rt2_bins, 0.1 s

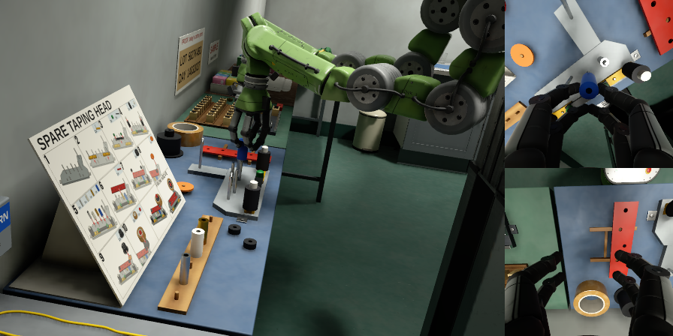R 571 -352 129, -1 0 -100, 0 100 0, 77, tips 18 -46 147, 18 47 147, -18 46 147, -18 -46 147. L 520 -56 121, -1 -1 -100, -61 -79 1, 20, tips 19 17 146, 18 -18 146, -18 -6 146, -18 5 146. Base. Camera 415 1180 525, 7 -93 -35, -98 -12 13

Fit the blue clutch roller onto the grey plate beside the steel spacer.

0 128 128 128 128 128 128 100 128 128 128 128 128 128 128 128 128 128 128 128 128 128 126 128 128 128 245 128 128 128 128 128 128 128 128 128 128 128 128 128 128 128
